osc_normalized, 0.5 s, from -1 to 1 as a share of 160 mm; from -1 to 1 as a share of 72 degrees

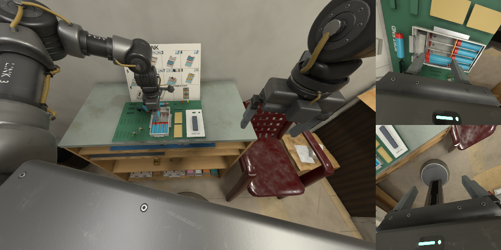R 337 -146 1171, 0 0 -100, 0 -100 0, 110. L 503 256 943, 0 0 -100, -97 -25 0, 64. Base. Camera 121 16 1430, 57 12 -81, 21 -98 0

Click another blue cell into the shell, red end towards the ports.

[0.000, 0.000, 0.000, 0.000, 0.000, 0.000, -1.00, 0.002, 0.000, -0.037, 0.000, 0.000, 0.000, 0.00, 0.000, 0.000, 0.000]
